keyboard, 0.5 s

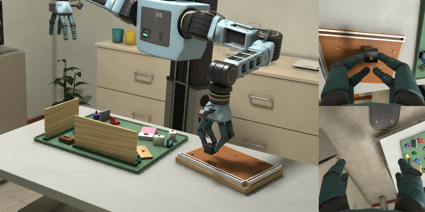R -374 283 1750, 0 100 0, 63 0 -78, 112, tips 19 -66 131, 19 66 131, -19 66 131, -19 -66 131. L 197 499 1213, -1 100 1, -75 -1 66, 23, tips 19 18 131, 19 -21 131, -19 -12 129, -19 10 128. Base. Camera 577, 2 31 95, 100 -6 0

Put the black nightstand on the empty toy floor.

L> d12 f13 s13 e2 x15
